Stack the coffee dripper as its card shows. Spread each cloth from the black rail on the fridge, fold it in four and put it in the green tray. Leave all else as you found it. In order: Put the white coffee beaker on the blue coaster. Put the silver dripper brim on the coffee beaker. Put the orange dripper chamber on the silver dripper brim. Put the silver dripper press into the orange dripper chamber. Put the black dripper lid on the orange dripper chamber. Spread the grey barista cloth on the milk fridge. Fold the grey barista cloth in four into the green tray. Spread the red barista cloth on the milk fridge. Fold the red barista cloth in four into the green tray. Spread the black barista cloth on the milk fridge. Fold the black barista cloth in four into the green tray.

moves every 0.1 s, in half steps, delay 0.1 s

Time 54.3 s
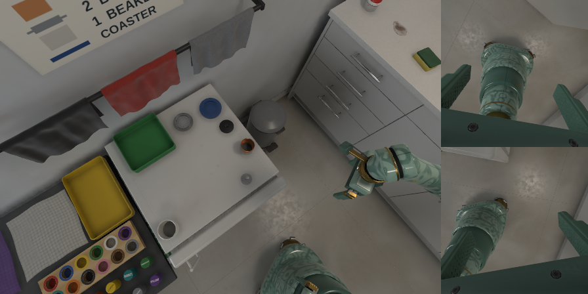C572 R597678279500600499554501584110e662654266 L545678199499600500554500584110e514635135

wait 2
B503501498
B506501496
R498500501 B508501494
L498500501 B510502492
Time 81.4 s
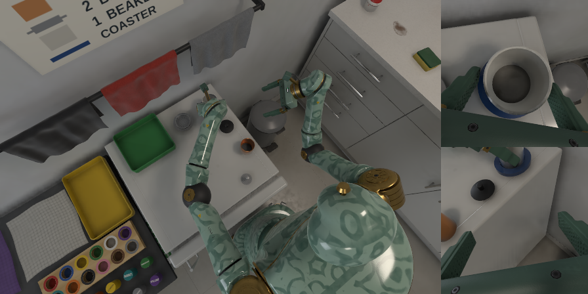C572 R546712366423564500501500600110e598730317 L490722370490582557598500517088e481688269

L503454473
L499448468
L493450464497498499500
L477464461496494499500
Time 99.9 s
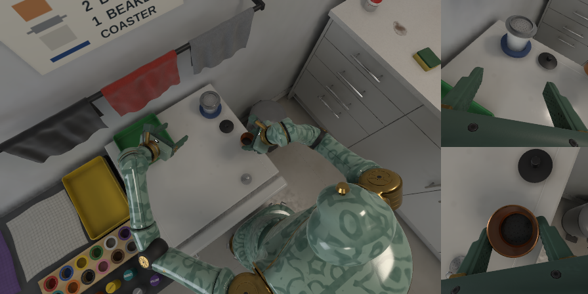C572 R526713327457588518539500592057e598717330 L461697329545557569584500445080e449696227

R462466548500506500500
R459472551500508500500
R458474554501508502500
R458474554501508502500
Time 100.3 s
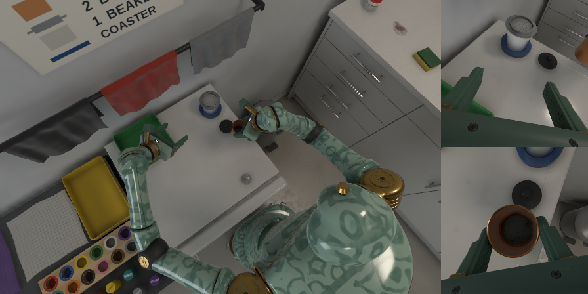C572 R517707338458589520544501590057e590711332 L461697329545557569584500445080e449696227

R458474554501508502500
R458474554503508501500
R458476556503508501500
R456482554503508501500
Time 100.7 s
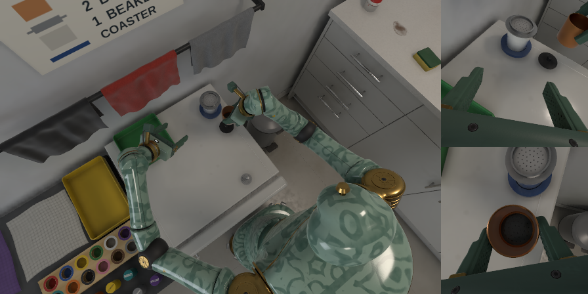C572 R507701350459589522549501587057e580704330 L461697329545557569584500445080e449696227

R454490555503508501500
R454496555500508500500e441480466
R456502554500508500500e443476465
R458508549503508501500e456470473
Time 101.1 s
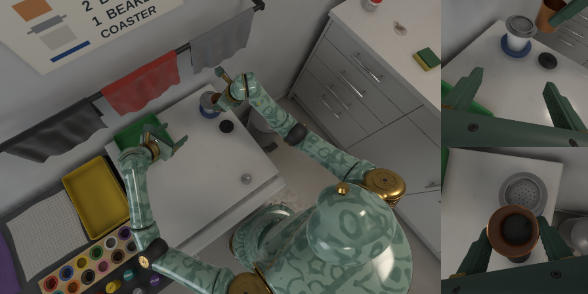C572 R495700364461589524555501584057e568698324 L461697329545557568584500445080e449697227

R463508543504508501500e467468480
R473510531503506501500
R480514522
R490518512503502501500
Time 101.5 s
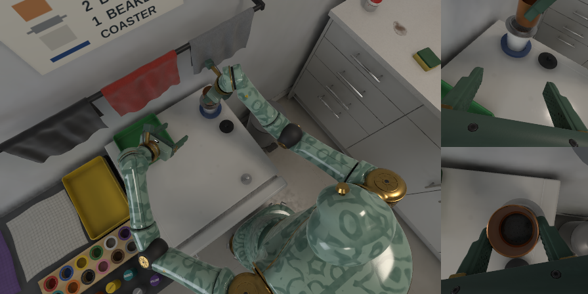C572 R490702370462589526558501582057e562692321 L461697329545557568584500445080e449696227

R499518503
hold
R500502500
R500500500
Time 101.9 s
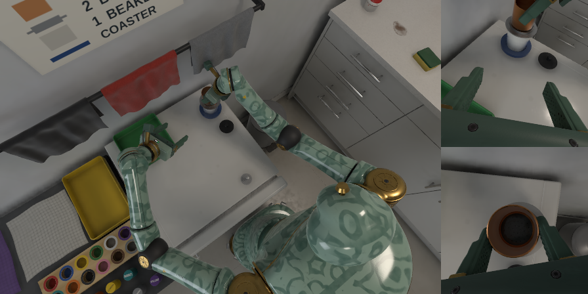C572 R489705370462589527558500581057e562693320 L461697329545557568584500445080e449696227

hold
hold
R504498499
R504498501501500502500
R504498501
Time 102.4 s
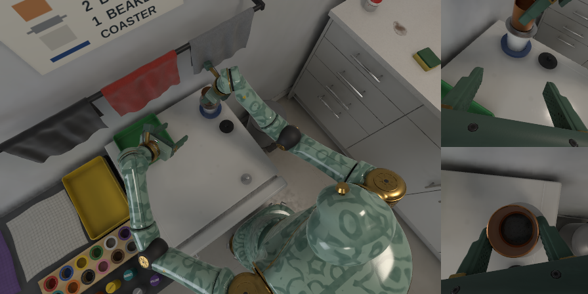C572 R490705370462588527558500581057e562694320 L461697329545557568584500445080e449696227

R504500501
hold
R502500499
R501502497
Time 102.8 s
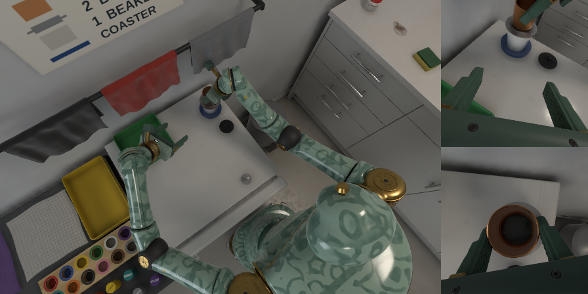C572 R490705371461588527558500581057e562695320 L461697329545557568584500445080e449696227

R501504497
R500504500
R500504500
R501504497
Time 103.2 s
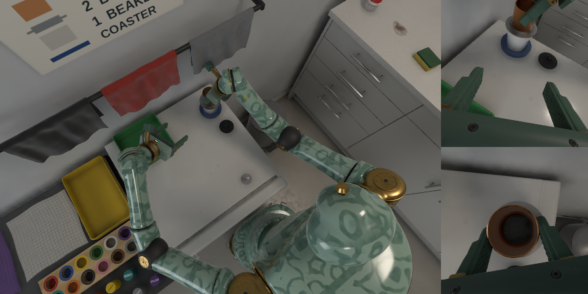C572 R490706371461588527558500581057e562695320 L461697329545557568584500445080e449696227

R502504499
R502504499
hold
hold
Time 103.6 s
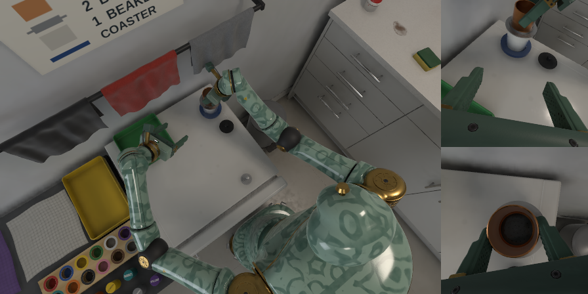C572 R490707371461588528558500582057e563696320 L461697329545557569584500445080e449696227

R500506500499500498519
hold
R500504500500500500500
hold
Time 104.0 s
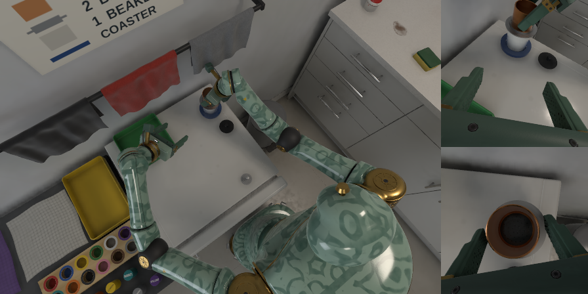C572 R490708371462588527558500582076e563696319 L461697329545557568584500445080e449696227

hold
hold
hold
R507488495
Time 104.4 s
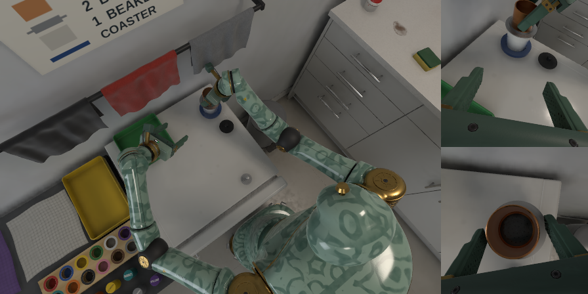C572 R490708371461588527558500582076e563696319 L461697329545557568584500445080e449696227

R514476491
R519466487
R525456480e518494521
R532454471500498500500
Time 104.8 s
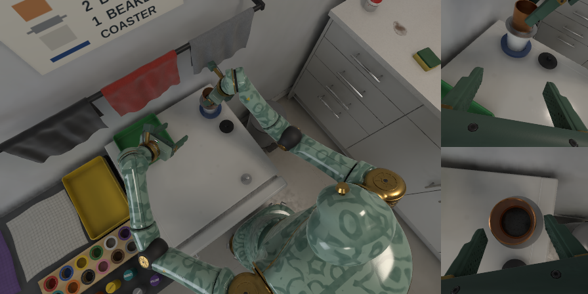C572 R494701368461588528558500581076e565696322 L461697329545557568584500445080e449696227

R538458458500496500497
R541476443498494501500
R542496429498490501497e546528526
R544512422500488500497e551532524
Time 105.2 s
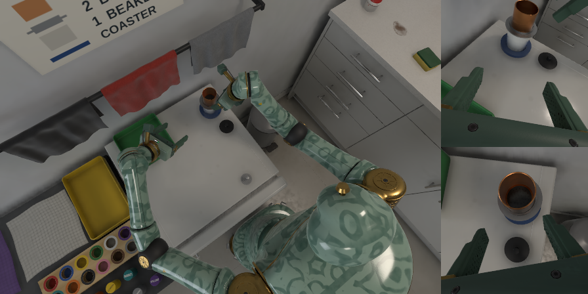C572 R503696356459587526554500584072e573701327 L461697329545557568584500445080e449696227

R543518420500486500497e549532518
R543518418498486501497
R544518416498486501497
R545518418498488501497
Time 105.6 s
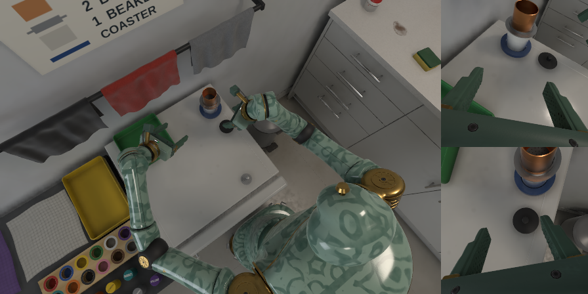C572 R512700338455586523545500589066e583708330 L461697329545557568584500445080e449696227

R544520416497486499497
R541520415499486498497
R538522416499486498497
R535524415497486499497
